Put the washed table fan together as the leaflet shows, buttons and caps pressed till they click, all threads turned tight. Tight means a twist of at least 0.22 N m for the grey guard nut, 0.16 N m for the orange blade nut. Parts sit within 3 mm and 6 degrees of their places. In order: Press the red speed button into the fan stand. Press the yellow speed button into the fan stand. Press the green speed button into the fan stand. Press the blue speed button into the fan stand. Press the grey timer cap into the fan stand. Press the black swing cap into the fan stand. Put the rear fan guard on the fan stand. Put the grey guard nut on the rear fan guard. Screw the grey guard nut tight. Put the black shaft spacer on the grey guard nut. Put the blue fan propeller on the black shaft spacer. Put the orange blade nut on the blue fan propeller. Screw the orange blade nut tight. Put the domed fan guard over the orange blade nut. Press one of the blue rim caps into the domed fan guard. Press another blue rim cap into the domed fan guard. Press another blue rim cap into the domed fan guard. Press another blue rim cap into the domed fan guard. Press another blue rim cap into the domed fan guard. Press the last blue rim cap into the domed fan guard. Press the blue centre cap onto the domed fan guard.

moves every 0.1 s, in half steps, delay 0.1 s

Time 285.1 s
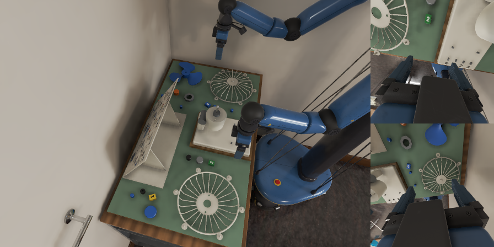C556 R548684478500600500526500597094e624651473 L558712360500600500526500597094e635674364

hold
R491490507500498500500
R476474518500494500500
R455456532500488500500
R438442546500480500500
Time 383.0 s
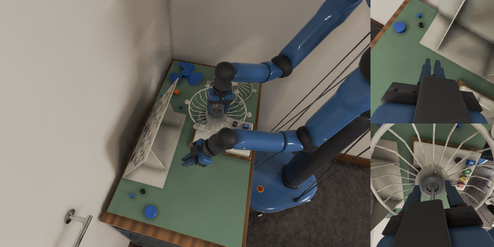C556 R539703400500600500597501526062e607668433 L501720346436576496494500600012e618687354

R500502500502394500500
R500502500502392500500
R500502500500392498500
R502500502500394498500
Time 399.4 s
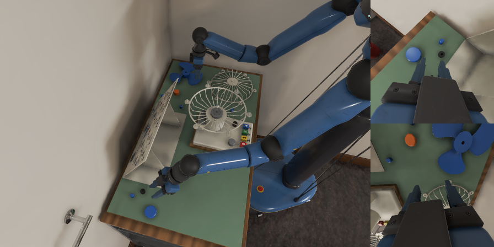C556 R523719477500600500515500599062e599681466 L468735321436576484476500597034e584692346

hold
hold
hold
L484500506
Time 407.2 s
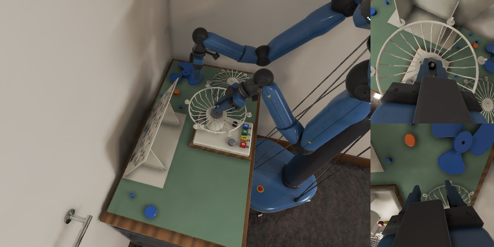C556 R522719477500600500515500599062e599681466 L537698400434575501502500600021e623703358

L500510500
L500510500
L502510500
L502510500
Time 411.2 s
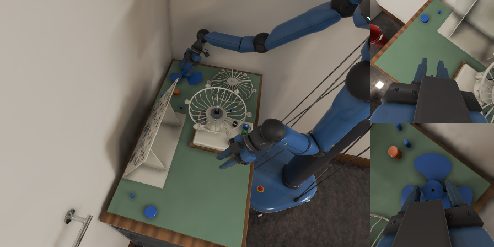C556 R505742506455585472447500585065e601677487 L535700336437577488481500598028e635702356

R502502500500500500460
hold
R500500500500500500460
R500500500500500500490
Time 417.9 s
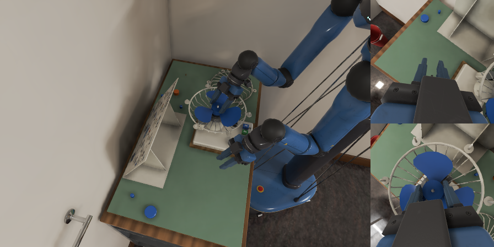C556 R537695399456585470444500583053e621694442 L535700336437577488481500598028e635702356

hold
hold
R500494500
R500474500
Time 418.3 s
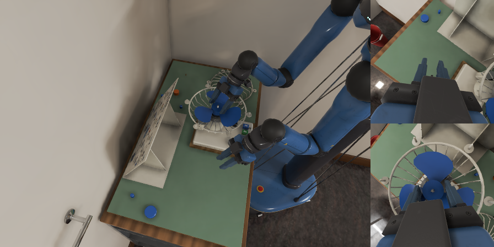C556 R537695399456585471444500583061e621694442 L535700336437577488481500598028e635702356

R498452504500500500483
R490444517500502500500
R475450537500506500500
R456470566500510500500
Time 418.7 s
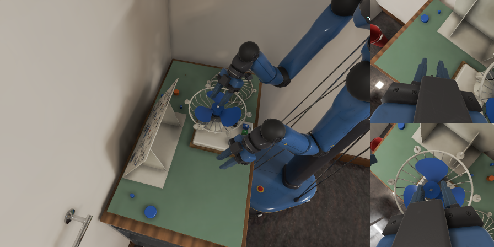C556 R535685402455585471445500584044e616691441 L535700336437577488481500598028e635702356

R440492592500512498500
R435512603500512498500
R435526601500512500500
R439538596500514502500
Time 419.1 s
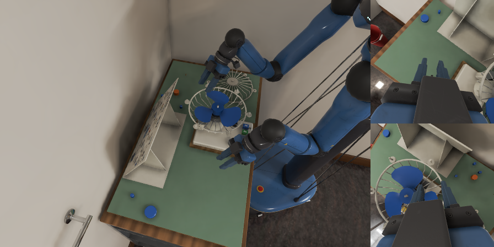C556 R521686424454585475454501589044e608687449 L535700336437577488481500598028e635702356

R440548592502514502500
R444562586502514502500
R447572581500516502500
R451582575500514502500
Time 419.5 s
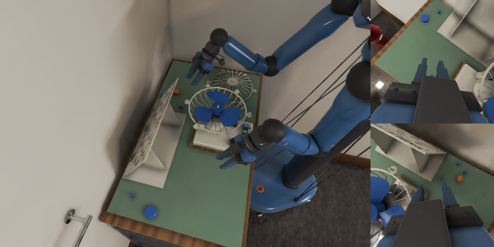C556 R508699444451585481464500593044e607687457 L535700336437577488481500598028e635702356

R453588571502512502500
R456590566502512500500
R458592564500510500500
R460592560500508502500
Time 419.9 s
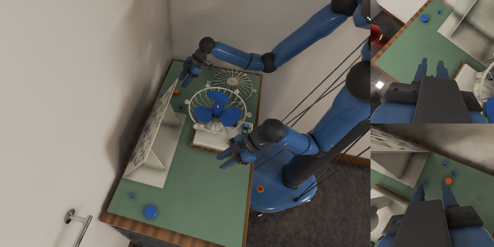C556 R498719459450585485472500596044e605686462 L535700336437577488481500598028e635702356

R463586556500508502500
R470566545
R481546532
R491522513502502502500
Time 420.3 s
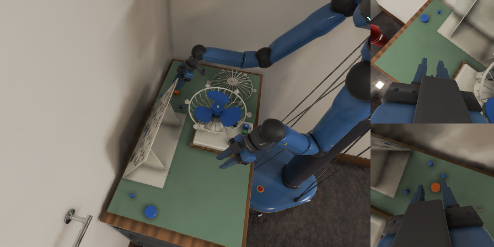C556 R491733469449585487475501597044e601683465 L535700336437577488481500598028e635702356

hold
hold
R500500500500500500500
hold
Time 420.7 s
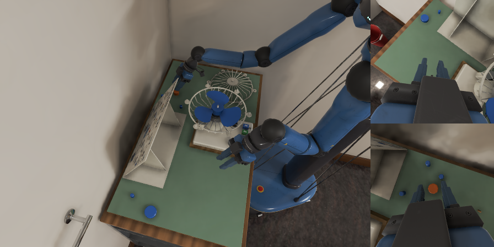C556 R491735469448585488476500597044e600682466 L535700336437577488481500598028e635702356

hold
R500514498
R500530496
R500542496
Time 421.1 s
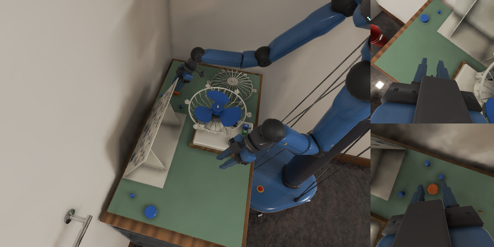C556 R491737469449585487476500597044e600682466 L535700336437577488481500598028e635702356

R500544498
R500534500
R500520500500500500460
R502508500500500500460
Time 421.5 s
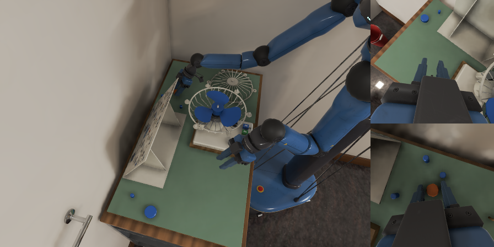C556 R490745469449585487476500597044e599681466 L535700336437577488481500598028e635702356

R502500500500500500460
hold
R500500500500500500469
hold
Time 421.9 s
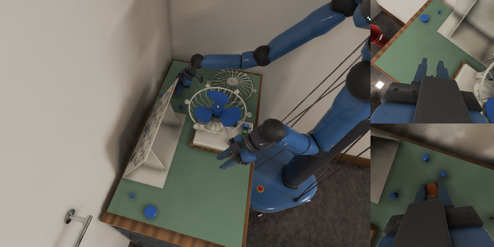C556 R491746469449585487476500597030e599681466 L535700336437577488481500598028e635702356

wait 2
R500482500
R500466500
R500462500
R500468500
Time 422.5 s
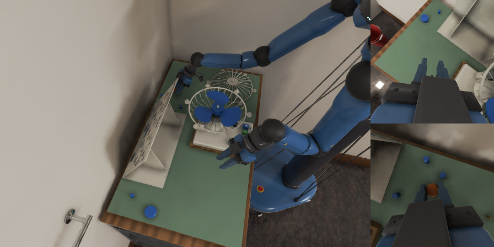C556 R490742469448585487476500597030e599681466 L535700336437577488481500598028e635702356

R500482500
hold
hold
R500498500
R502490500e500492500 L500492500e502492500
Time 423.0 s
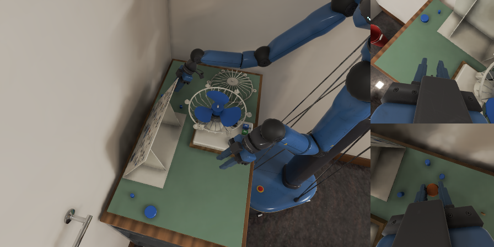C556 R490738469449585487476500597030e600681466 L535700336437577488481500598028e635702356

R502478500e500480500 L500478500e502478500
R500464500e500466500 L502464500e500466500
R500454500e500460500 L502454500e496460498
R500448500e500460500 L500448500e492460499
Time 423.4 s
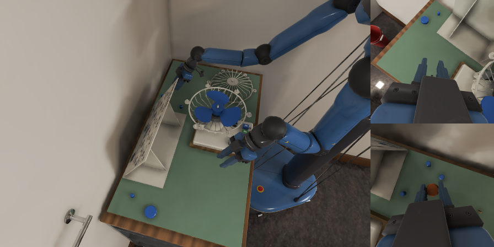C556 R490733469449585487476500597030e600677466 L535695336437577488481500598028e635698356

R502454500e500460500 L500454500e496460498
R500460500e500460500 L500460500e500460500
R500458500e500460500 L500458500e500460500
R500458500e500460500 L500458500e500460500
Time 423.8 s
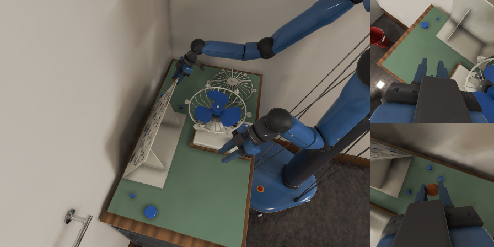C556 R491723469449585487476500597030e600668466 L535685336437577488481500598028e634689355

R502460500e500460500 L500460500e502460500
R500462500e500460500 L502462500e502460500
R500462500e500460500 L502462500e502460500
R500462500e500460500 L500462500e504460500
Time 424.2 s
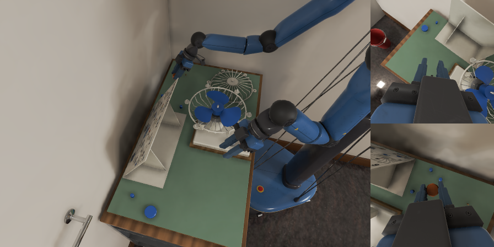C556 R491714469449585487476500597030e600659466 L535676336437577488481500598028e634680355

R500470500e500460500 L500470500e510458501
R500484500e500472500 L500484500e510472501
hold
hold
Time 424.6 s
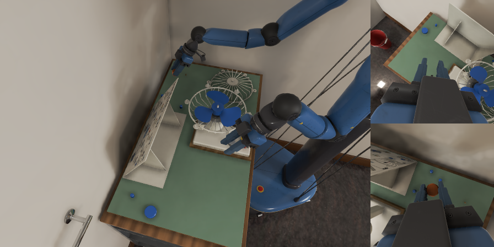C556 R490708469449585487476500597030e600651466 L535670336437577488481500598028e635672356

hold
hold
R504498496
R514490481500498500500
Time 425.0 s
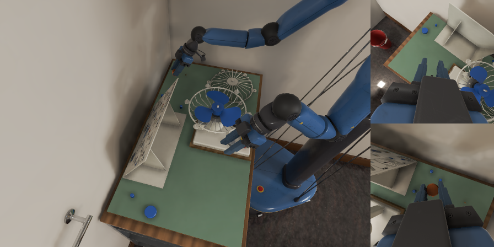C556 R490708469449585487476500597030e600651466 L535670336437577488481500598028e635672356

R528480461500494500500
R542468436500488502500
R554460418500484502500
R562456412500480500500
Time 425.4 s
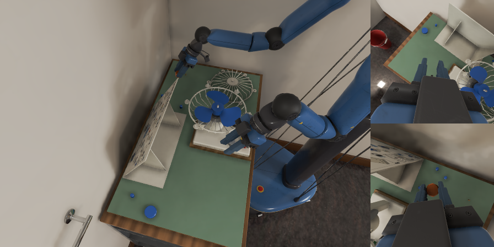C556 R498703458449584484470499595030e609659461 L535670336437577488481500598028e635672356

R562456412500478500500
R562456410500476500500
R562458410498474500500
R564462408498474500500
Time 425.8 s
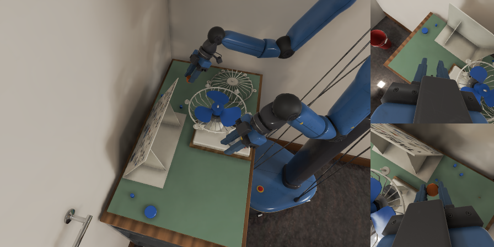C556 R510694441451584478457499590030e617663457 L535670336437577488481500598028e635672356

R563468406500474500500
R563474404500476498500
R563482402500478498500
R559490404500480498500
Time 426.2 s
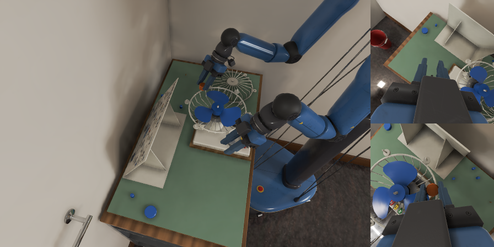C556 R524687421456584469441499580030e624666452 L535670336437577488481500598028e635672356

R556494410500484498500
R544496430500490498500
R530498453500494498500
R514500479
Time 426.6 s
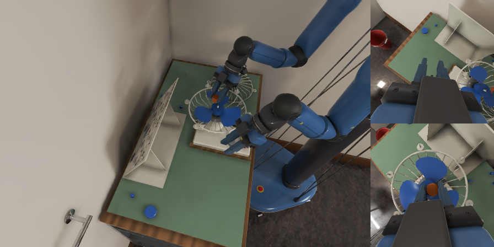C556 R536685402461585464432499573030e628667447 L535670336437577488481500598028e635672356

hold
hold
hold
hold
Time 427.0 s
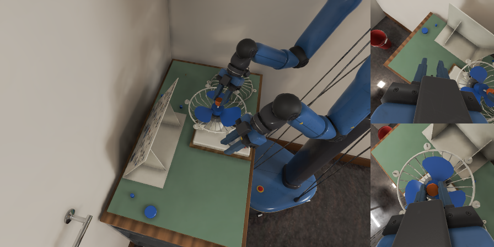C556 R538686399462585464431500572030e629667447 L535670336437577488481500598028e635672356

R500504498
R500508498
R500510500
R500510500
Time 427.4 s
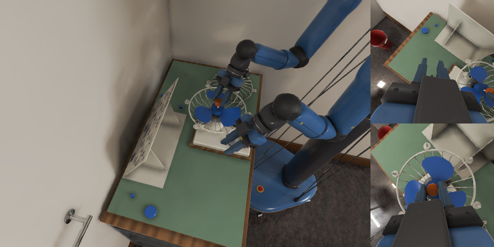C556 R538687399462585464431500572030e629667447 L535670336437577488481500598028e635672356

R500510500
R500510500
R500510500
R500510500
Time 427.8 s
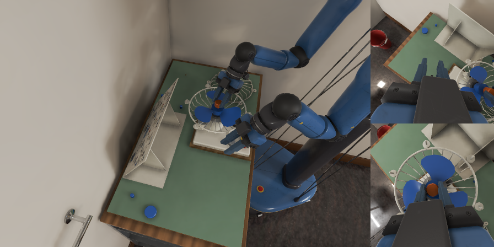C556 R538689399462585464431500572030e630667447 L535670336437577488481500598028e635672356

R500508500
R500504500
R500502500
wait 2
R498502502500544500500
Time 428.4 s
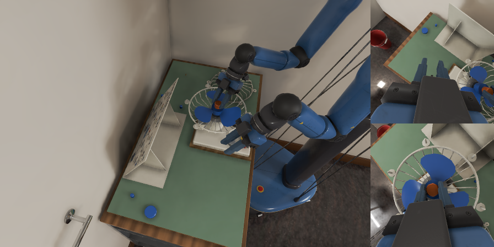C556 R538691399462585464431500572030e630668447 L535670336437577488481500598028e635672356

R496502504500588500500
R498502504500604500500
R499502506500604500500
R501502506500604500500
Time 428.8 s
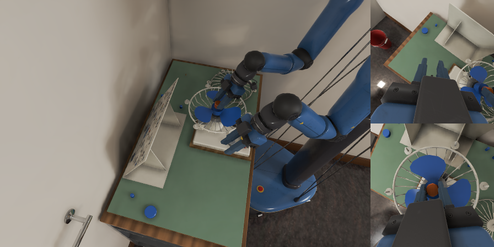C556 R537691400449585488477500597030e633668444 L535670336437577488481500598028e635672356

R501502506500598500510
R502502504500560500508
R500502502500520500500
hold
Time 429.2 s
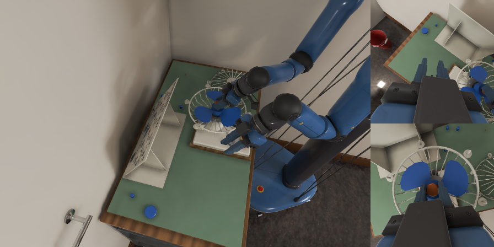C556 R537691401452585522541500591030e627664434 L535670336437577488481500598028e635672356

hold
hold
R502498498498492498500
R502500496497456488500
